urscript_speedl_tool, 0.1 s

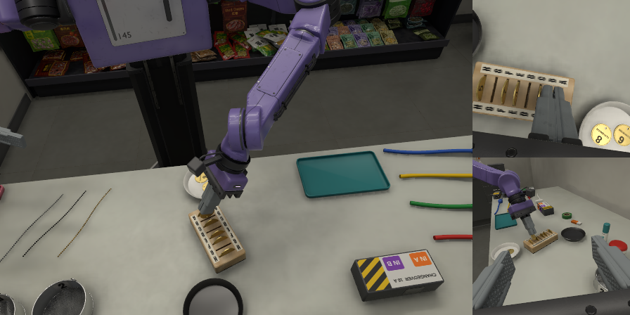R -455 444 409, 95 18 -24, -22 -12 -97, 94. L -92 616 406, -44 87 -24, -47 0 88, 1. Camera 692, -3 75 66, 100 5 0

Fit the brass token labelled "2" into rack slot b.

speedl(in_tool([0.000, 0.000, 0.000, 0.00, 0.00, 0.00]), a=5) # right
rq_move(0) # right
speedl(in_tool([0.000, 0.000, 0.000, 0.00, 0.00, 0.00]), a=5) # left
rq_move(255) # left
